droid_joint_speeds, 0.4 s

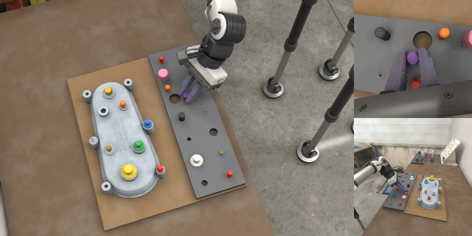R joints 52 88 -88 136 61 -81 -110, 672 124 45, 50 14 -85, 28 -96 0, 18. Torso joints 569. Base. Camera 885 650 1134, -14 -39 -91, -93 36 -1

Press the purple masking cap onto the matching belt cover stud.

[-0.01, 0.02, 0.05, -0.01, 0.05, -0.02, -0.01, 0.88, 0.000, 0.000, 0.000, 0.000]
